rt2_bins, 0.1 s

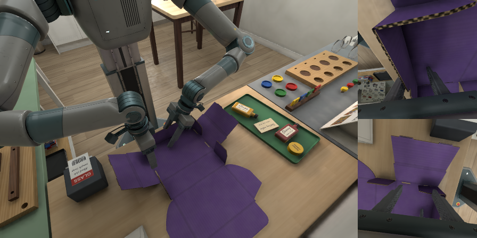R 511 -137 87, -1 0 -100, -100 -1 1, 88. L 441 -23 20, -3 -54 -84, 100 0 -4, 55. Base. Camera 877 -192 674, -58 32 -75, 53 85 -5

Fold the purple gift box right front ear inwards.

0 129 128 128 128 127 128 79 128 128 128 129 134 128 144 128 128 128
